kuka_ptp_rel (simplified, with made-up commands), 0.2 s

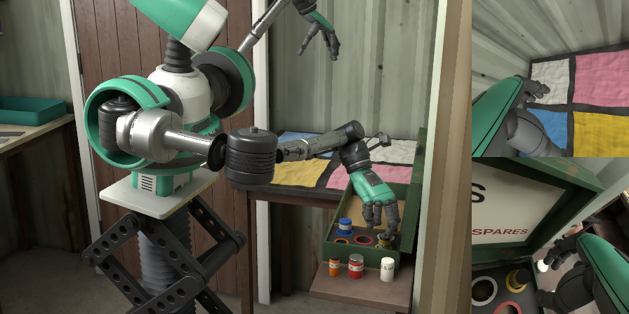R joints 93 6 -96 84 -128 98 -67, 528 42 888, 0 0 -100, 82 -57 0, 38, tips 15 20 125, 24 73 125, 6 73 126, -10 40 66, -21 39 59. L joints -66 61 124 106 85 -115 20, 191 590 1172, -15 -13 -98, -76 -62 20, 96, tips 15 12 123, 21 -106 124, 4 -106 125, -13 -107 122, -28 -104 102. Torso joints 237. Base. Camera 770 -1115 1487, -43 83 -34, 89 45 -3

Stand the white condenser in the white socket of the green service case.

R: PTP_REL {A1 0.77, A2 4.83, A3 -1.03, A4 4.86, A5 -1.08, A6 -3.54, A7 -3.98}
R: GRIP(38.3)
